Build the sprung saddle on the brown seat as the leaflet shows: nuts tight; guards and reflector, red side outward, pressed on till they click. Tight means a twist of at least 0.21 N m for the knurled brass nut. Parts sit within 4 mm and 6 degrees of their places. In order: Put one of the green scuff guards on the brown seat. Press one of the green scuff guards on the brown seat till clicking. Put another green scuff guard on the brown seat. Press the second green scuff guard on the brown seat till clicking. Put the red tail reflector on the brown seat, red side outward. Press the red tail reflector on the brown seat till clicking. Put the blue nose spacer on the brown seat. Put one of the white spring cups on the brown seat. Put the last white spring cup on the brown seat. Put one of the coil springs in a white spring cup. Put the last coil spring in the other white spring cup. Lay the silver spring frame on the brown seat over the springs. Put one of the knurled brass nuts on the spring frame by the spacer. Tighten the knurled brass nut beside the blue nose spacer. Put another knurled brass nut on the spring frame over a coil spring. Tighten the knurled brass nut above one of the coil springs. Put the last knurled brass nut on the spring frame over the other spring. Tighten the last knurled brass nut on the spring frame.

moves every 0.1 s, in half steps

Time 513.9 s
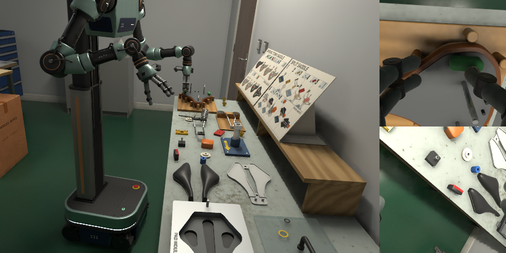C522 R475588539553583481560448439126t500425646i512574647m488574647e369561535 L504616698501600501498499600046t500532646i512468647m488469647e426567717

L500458500500498498500t500495500i500505500m500505500
L506440499500486492500t500495500i500505500m500505500
L509434496499472488500i500505500m500505500
L515452494498460482500t500494498i500505499m500505499
L520474491497450478500t500499500i500502500m500502500
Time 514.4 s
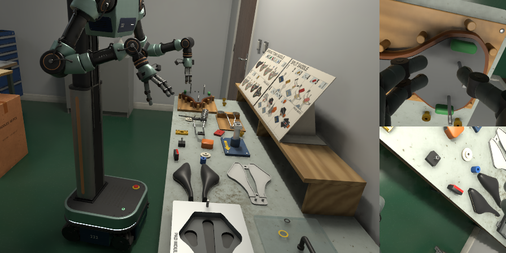C522 R475588539553583481560448439126t500425646i512574647m488574647e369561535 L506602698510599501480501598030t500523645i512476646m488477646e428564723

L522484490494446475500
L522486490491446473500
L522488490488446474500
L522488490485446473500
L523488492485448473500
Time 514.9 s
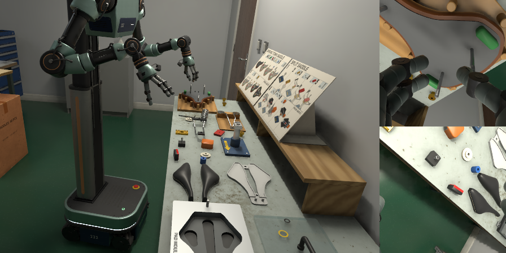C522 R475588539553583481560448439126t500425646i512574647m488574647e369561535 L514599695532595503437519575030t500524645i512477646m488477646e424566721

L521488493484452475500
L518490491485462479500
L513492495487472482500
L506496499494484491500
L500498500497494497500
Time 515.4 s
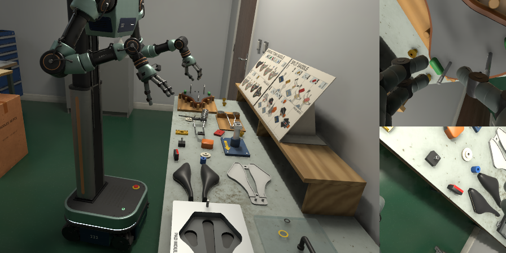C522 R475588539553583481560448439126t500425646i512574647m488574647e369561535 L518597694546589504422538550030t500524645i512477646m488477646e420567718

hold
hold
hold
B501496499
B503490496
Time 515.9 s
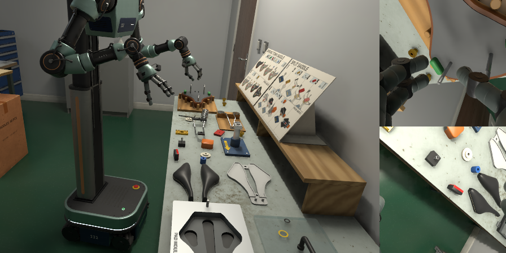C522 R475588539553583481560448439126t500425646i512574647m488574647e369561535 L518597693546588504422539549030t500524645i512477646m488477646e420567718

B505482493
B507475491
B509467488
B511461485
B513455483
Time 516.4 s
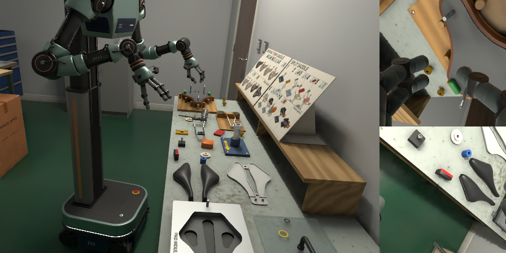C522 R474588521552583479557448437126t500425646i512574647m488574647e367561521 L522597674547588502424539552030t500524645i512477646m488477646e425567702

B515449481
B516444479
B516440477
B517436476
B518433475
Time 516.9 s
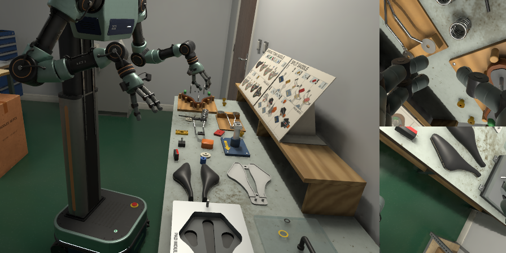C522 R468588484550583475552448433126t500425646i512574647m488574647e362561492 L529597632546589498428539558030t500524645i512477646m488477646e434567668

B519431474
B519430474
B520428473
B519430474
B518432474
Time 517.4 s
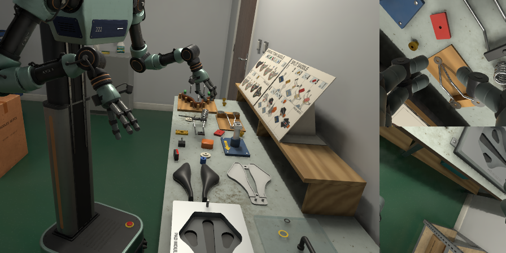C522 R457589438548583470545448428126t500425646i512574647m488574647e353561457 L532597580546589494434538565030t500524645i512477646m488477646e441567625

B518432474
B518436476
B517439478
B516442479
B514449480
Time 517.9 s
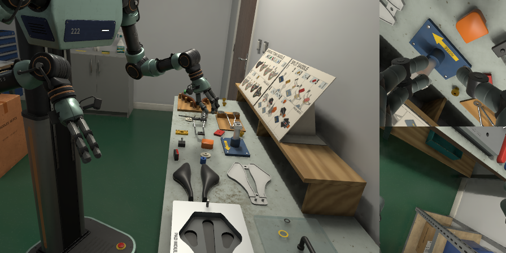C522 R444589398545583467539448424126t500425646i512574647m488574647e341561426 L531597533546589490440538571030t500524645i512477646m488477646e444567586

B513453482
B512459484
B510466487
B508472489
B506479493
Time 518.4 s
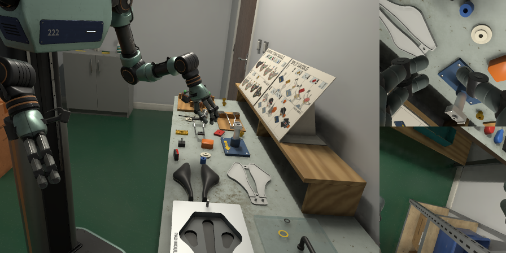C522 R433589374543583464535448422126t500425646i512574647m488574647e332561408 L528597504545588488444538574030t500524645i512477646m488477646e444567562

B504487495
hold
hold
hold
hold
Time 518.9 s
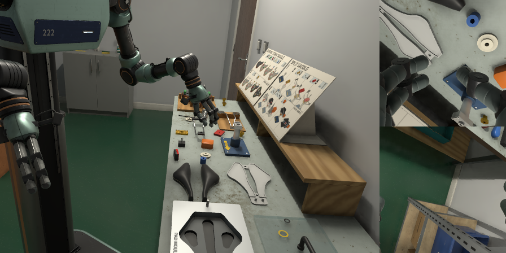C522 R431588371543583463534448422126t500425646i512574647m488574647e331561405 L527597500545588487445539574030t500524645i512477646m488477646e444567558

hold
hold
hold
hold
hold
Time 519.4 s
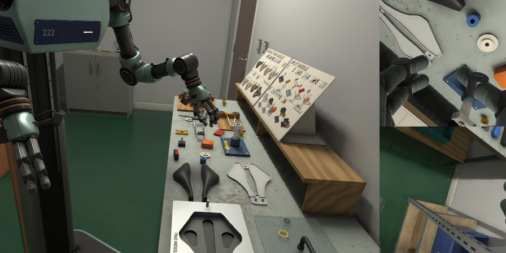C522 R431588371543583463534448422126t500425646i512574647m488574647e331561405 L527597499545588487445539574030t500524645i512477646m488477646e444567558

L486506505495488506500
L470514506489472512500
L454522508487458519500
L442528508484448526500
L439532511485444527500
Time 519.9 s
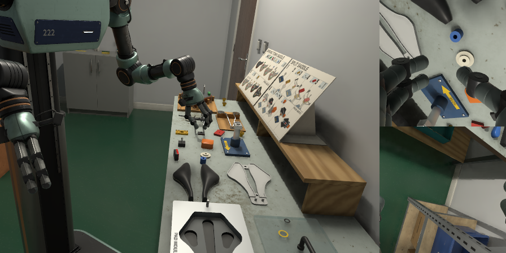C522 R432588371543583463534448422126t500425646i512574647m488574647e331561405 L518602501536593490422536551030t500524645i512477646m488477646e440568558

L442536511489444530500
L446538511493444532500
L448542509496444532500
L450546508500448532500
L454550508502452530500
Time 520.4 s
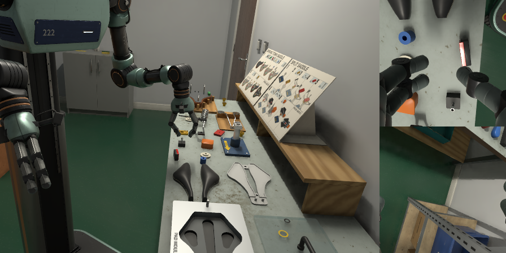C522 R432588371543583463534448422126t500425646i512574647m488574647e331561405 L504613504512599497401512503030t500524645i512477646m488477646e435570554

L466552507503462522500
L479546505502478513500
L488530504502490506500
L496510501
L498500501500500500500
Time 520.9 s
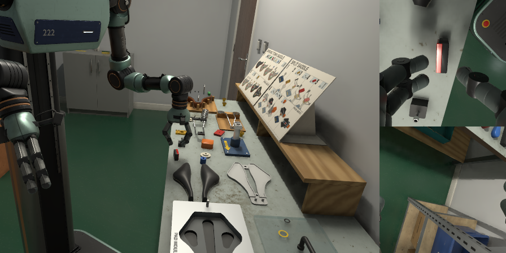C522 R432588371543583463534448422126t500425646i512574647m488574647e331561405 L498623505500600500401500483030t500524645i512477646m488477646e433571550

hold
hold
hold
hold
L499514498
L500530497
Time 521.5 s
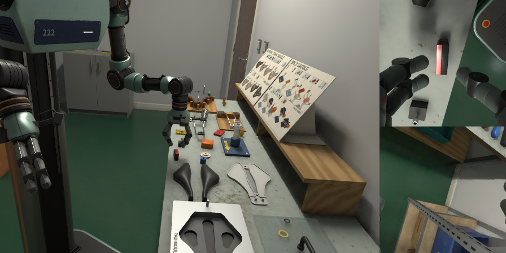C522 R431588371543583463534448422126t500425646i512574647m488574647e331561405 L498625504500600500401500483030t500524645i512477646m488477646e433571550

L500538497
L500538497
L500536500
L498530501
L498516501
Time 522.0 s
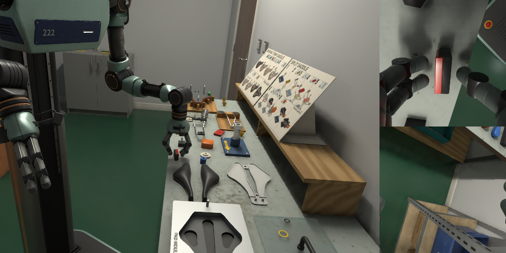C522 R432588371543583463534448422126t500425646i512574647m488574647e331561405 L498634504500600500401500483030t500524645i512477646m488477646e431572547

hold
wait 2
L498500501t500495500i500505500m500505500
hold
Lt500495500i500505500m500505500
Lt500495500i500505500m500505500
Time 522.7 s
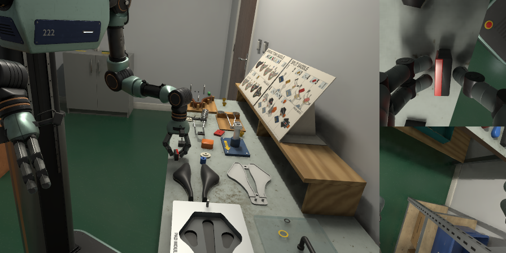C522 R431588371543583463534448422126t500425646i512574647m488574647e331561405 L498634504500600500401500483021t500519645i512481647m488482647e431572546

Lt500495500i500505500m500505500
Lt500495500i500505500m500505500
Lt500499500i500505500m500502500
Lt500496498i500503499m500503499
Lt500491496i500506497m500507497
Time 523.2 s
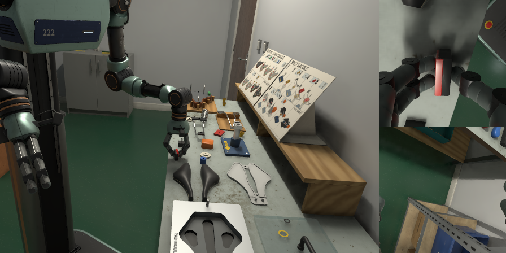C522 R431588371543583463534448422126t500425646i512574647m488574647e331561405 L498634504500600500401500483014t500516646i512485647m488485647e431572546

Lt500486494i500509496m500510496
hold
hold
L498482501
L498464501500498500500
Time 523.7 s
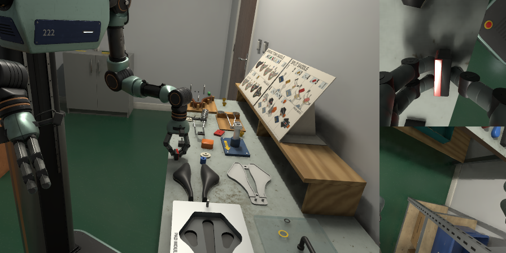C522 R431588371543583463534448422126t500425646i512574647m488574647e331561405 L498633504500600500401500483012t500514645i512486646m488486646e431572547

L502440503500496497500
L507420507501494494500
L516404513499490488500
L524402520496484483500
L531410527495478479500
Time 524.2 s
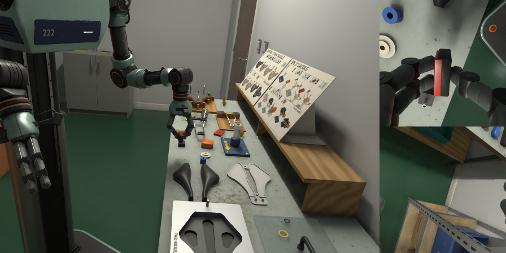C522 R431588371543583463534448422126t500425646i512574647m488574647e331561405 L502612506509600499403508475012t500514645i512486646m488486646e436569556

L536426531496476476500
L537446533493474473500
L538462530491474472500
L538474530491474472500
L535480529490476475500
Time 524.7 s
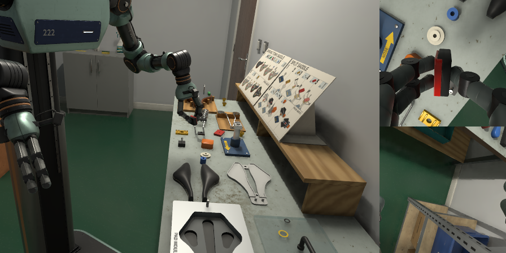C522 R432588371543583463534448422126t500425646i512574647m488574647e331561405 L513599514533595498417528452012t500514645i512486646m488486646e445555577

L529486524491482480500
L521492517491488484500
L511496509496492491500
hold
L497498500499500498500
